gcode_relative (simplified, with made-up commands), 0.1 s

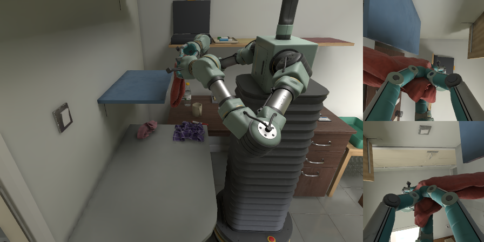R 476 -37 1315, 43 88 -21, -52 5 -85, 4, tips 0 -7 145, 9 -5 145, -3 12 146. L 477 118 1314, 43 -88 -20, 52 6 85, 3, tips 0 6 146, 8 1 145, -8 -12 147. Base. Camera 416 1023 1543, 6 -88 -48, -100 -6 -2

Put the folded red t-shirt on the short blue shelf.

T1 G91 G1 X0.6 Y-2.1 Z-0.3 A0.0 B0.0 C0.0 S28.0
T2 G91 G1 X0.6 Y-2.1 Z-0.1 A0.0 B0.0 C0.0 S29.4
